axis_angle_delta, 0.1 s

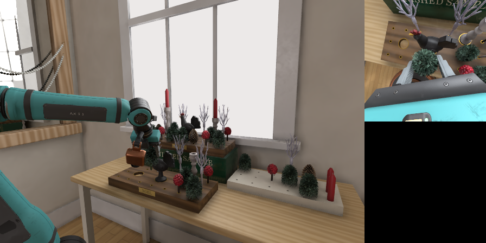R 405 -79 185, 44 25 -86, 50 -86 0, 57. Camera -162 -694 445, 78 60 -15, 61 -79 -2

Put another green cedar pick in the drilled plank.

position: -0.3 0.1 -4.5; rotation: -0.57 0.82 0.02 0.3; gripper: 5.2
